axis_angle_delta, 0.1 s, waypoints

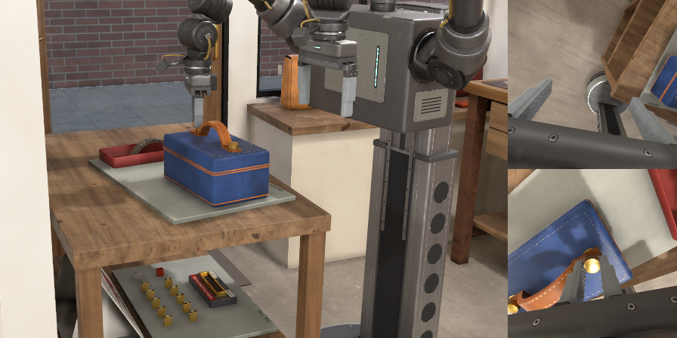R 495 -156 158, 0 0 -100, -39 -92 0, 21. L 505 311 292, 0 0 -100, 0 -100 0, 110. Base. Camera 1416 1322 586, -57 -77 -30, -81 59 2

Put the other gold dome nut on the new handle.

right position: -0.1 0.0 -0.1; rotation: -0.28 -0.08 -0.96 1.0; gripper: 1.2
left position: 0.0 0.0 0.0
base: 0.0 0.0 0.0
